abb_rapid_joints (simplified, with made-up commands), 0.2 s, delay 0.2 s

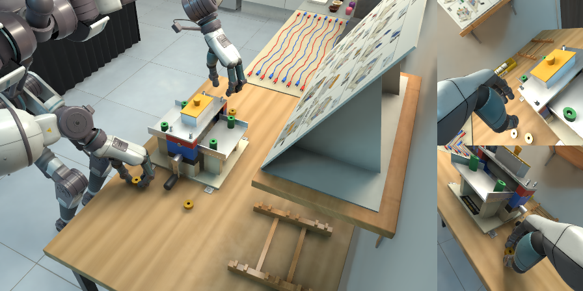R joints 136 70 -109 137 55 -56 54, 597 -199 820, 1 0 -100, 92 40 1, 16, tips 23 41 152, 33 79 154, 8 77 154. L joints 139 56 -93 122 71 -72 57, 706 152 966, -1 0 -100, -97 23 1, 41, tips 21 -27 153, 34 -89 154, 9 -89 154. Torso joints 285. Base. Camera 1121 -715 1607, -32 65 -68, 89 45 1
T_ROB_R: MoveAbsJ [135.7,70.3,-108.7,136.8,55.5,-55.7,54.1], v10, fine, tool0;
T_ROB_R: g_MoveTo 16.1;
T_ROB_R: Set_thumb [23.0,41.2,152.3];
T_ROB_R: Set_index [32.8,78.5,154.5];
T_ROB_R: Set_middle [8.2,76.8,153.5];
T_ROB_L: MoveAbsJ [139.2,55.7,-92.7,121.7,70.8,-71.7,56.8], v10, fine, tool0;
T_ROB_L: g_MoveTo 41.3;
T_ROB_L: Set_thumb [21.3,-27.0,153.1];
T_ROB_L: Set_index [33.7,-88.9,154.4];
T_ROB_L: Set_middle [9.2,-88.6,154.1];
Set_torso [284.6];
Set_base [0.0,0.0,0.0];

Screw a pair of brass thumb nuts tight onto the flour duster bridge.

T_ROB_R: MoveAbsJ [135.8,70.2,-108.6,136.8,55.6,-55.8,54.1], v10, fine, tool0;
T_ROB_R: g_MoveTo 0.9;
T_ROB_R: Set_thumb [25.0,62.3,145.3];
T_ROB_R: Set_index [31.8,66.0,150.5];
T_ROB_R: Set_middle [8.1,68.6,150.5];
T_ROB_L: MoveAbsJ [133.3,63.2,-96.1,121.3,68.7,-60.6,44.1], v300, fine, tool0;
T_ROB_L: g_MoveTo 41.9;
T_ROB_L: Set_thumb [21.3,-27.3,153.1];
T_ROB_L: Set_index [33.6,-89.0,154.2];
T_ROB_L: Set_middle [9.2,-88.5,154.1];
Set_base [0.1,0.1,0.0];
